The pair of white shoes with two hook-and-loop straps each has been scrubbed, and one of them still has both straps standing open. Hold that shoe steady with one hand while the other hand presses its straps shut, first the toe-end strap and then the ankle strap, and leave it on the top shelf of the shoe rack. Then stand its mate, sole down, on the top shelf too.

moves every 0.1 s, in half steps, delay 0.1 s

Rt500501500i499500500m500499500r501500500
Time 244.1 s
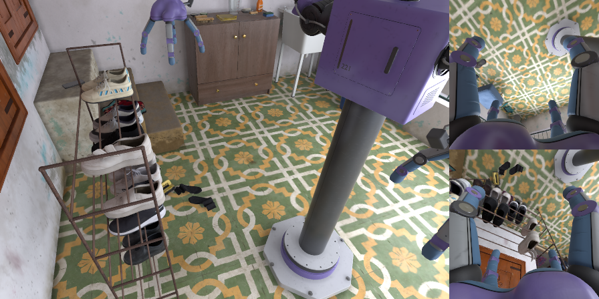C539 R454590511500600500510500401195t500390679i609500679m500609679r391500679 L602590322500600500442500582195t500610679i610500679m500390679r390500679

R498498492496504498500t500512500i488500500m500488500r512500500 L494500500504496502500
R491496480490512496500 L484498500512492508500
R485496466484518496500t500510499i489500499m500489499r511500499 L474496499520488511500
R481498456478522495500t500506499i490500499m500490499r510500499 L468496499524484515500
R477504451472524493500t500505500i489500500m500489500r511500500 L464496501528482517500
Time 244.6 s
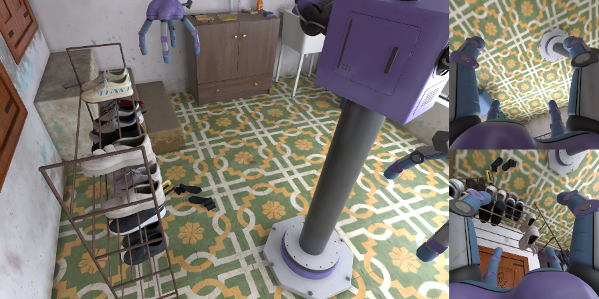C539 R452589504503599489498489401170t500404679i594500679m500594679r406500679 L597590322492599512436486575195t500610679i610500679m500390679r390500679

R475508447470524495500t500506500i488500500m500488500r512500500 L462496501529482519500
R473514445470524495500t500507500i487500500m500487500r513500500 L462498499529482519500
R473520447468522497500t500508500i488500500m500488500r512500500 L462498499529482521500
R473524447466522497500t500508500i488500500m500488500r512500500 L462498499529482521500
R477528449466520497500t500509500i488500500m500488500r512500500 L464500499529482521500
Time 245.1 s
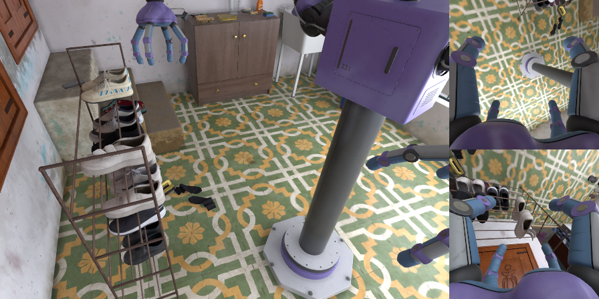C539 R445593489503592462477463410141t500415679i576500679m500576679r424500679 L586589323471589535430456556195t500610679i610500679m500390679r390500679

R477532453466520497500t500509500i488500500m500488500r512500500 L464502499527482521500
R477536455466522499500t500510500i488500500m500488500r512500500 L464504497527482521500
R479538461466522499500t500510500i489500500m500489500r511500500 L464504499527482521500
R481538462468522499500t500512500i495500500m500495500r505500500 L466506499527482521500
R481540466468522499500t500512500i496500500m500496500r504500500 L468508499527482523500
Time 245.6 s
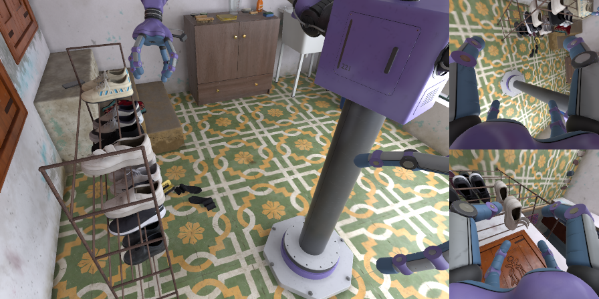C539 R439601476495577437460441430109t500431679i560500679m500560679r440500679 L576589323449571549433432530195t500610679i610500679m500390679r390500679

R483538472468522499500t500507500i499500500m500499500r501500500 L470508499527482523500
R487538476468522499500t500505499i488500498m500488498r512500498 L472510501527482521500
R489540478468524501500t500504500i499500500m500499500r501500500 L472512501527482521500
R491538480468524501500t500508499i490500498m500490498r510500498 L474512499527480523500
R494536482468524499500t500502501i505500501m500505501r495500501 L474512499525480521500
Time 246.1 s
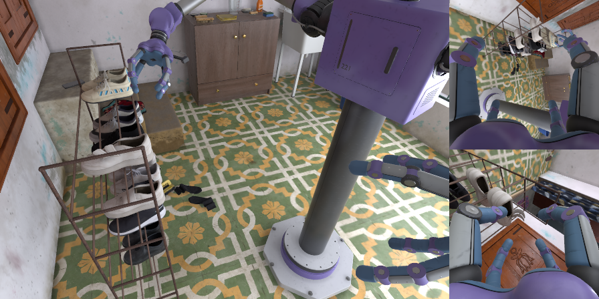C539 R435611469481557420448425459092t500442678i554500678m500554678r446500678 L567590323428545553447415500195t500610679i610500679m500390679r390500679

R496536482470524499500 L476512499525480521500
R498536484472526499500 L478512499525480521500
R502532484472526499500 L480512499527478521500
R502530484472528497500 L482512496527478519500
R502530486474528497500 L482512498525478519500
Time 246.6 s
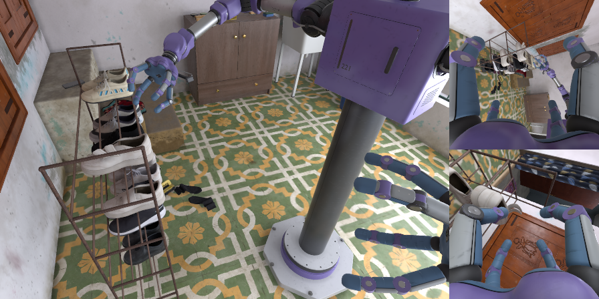C539 R433619465462536415440420493096t500442679i558500679m500558679r442500679 L561593323413518545466411471195t500610679i610500679m500390679r390500679

R504528488476528497500 L482510496525478519500
R506526490476530495500 L484510496525476519500
R506524490478530495500 L484510496525476519500
R508522492478530495500 L484508496524476517500
R508520494480530493500 L484506496526476517500
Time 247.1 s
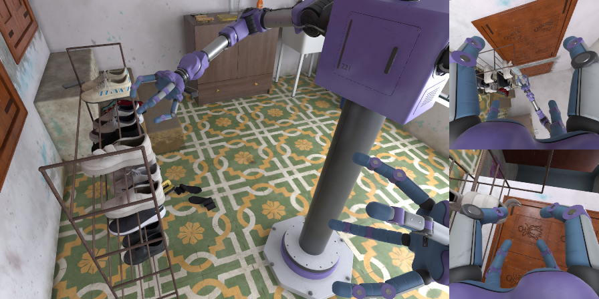C539 R434625462441520422439425527096t500442679i558500679m500558679r442500679 L556594321404493527490416446195t500610679i610500679m500390679r390500679

R510520496480532491500 L484506496526478515500
R512516498482532488500 L484504496526478513500
R514512500482530486500 L484502496528476513500
R514512502482530486500 L482502494530476511500
R514510502482530486500 L480500495530478509500
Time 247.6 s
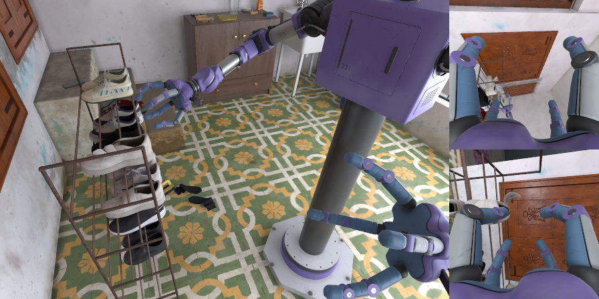C539 R436629463422515439444439556096t500442679i558500679m500558679r442500679 L552594319403477502514434426195t500610679i610500679m500390679r390500679

R516508504482528484500 L478498493532480507500
R518506506484528482500 L476496495532482507500
R518506506483526480500 L476496495534484505500
R518506504483526478500 L474494493534486503500
R518506504483524478500 L472492493534488499500
